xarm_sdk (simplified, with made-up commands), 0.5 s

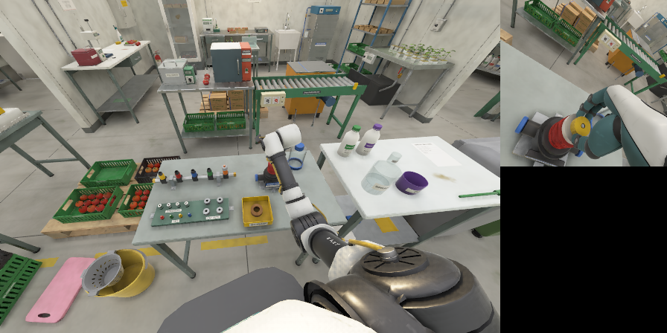R 560 -358 148, 1 1 -100, 93 -37 0, 24, tips 15 27 124, 23 65 125, 6 66 126, -10 40 59, -21 40 53. Base. Head -22 46. Camera 67 -34 685, 64 -26 -72, -38 -93 0
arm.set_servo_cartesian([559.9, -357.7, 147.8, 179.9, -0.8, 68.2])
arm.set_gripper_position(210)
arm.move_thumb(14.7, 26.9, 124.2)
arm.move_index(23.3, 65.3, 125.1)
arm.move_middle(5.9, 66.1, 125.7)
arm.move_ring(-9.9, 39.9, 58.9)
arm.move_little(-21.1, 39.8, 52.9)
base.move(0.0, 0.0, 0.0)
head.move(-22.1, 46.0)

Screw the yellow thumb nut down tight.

arm.set_servo_cartesian([559.0, -358.0, 146.6, 180.3, 0.0, 3.3])
arm.set_gripper_position(81)
arm.move_thumb(17.4, 53.3, 115.1)
arm.move_index(21.7, 51.9, 121.1)
arm.move_middle(5.6, 50.3, 119.5)
arm.move_ring(-10.5, 41.2, 56.6)
arm.move_little(-21.4, 41.6, 50.7)
base.move(-0.1, 0.2, 0.0)
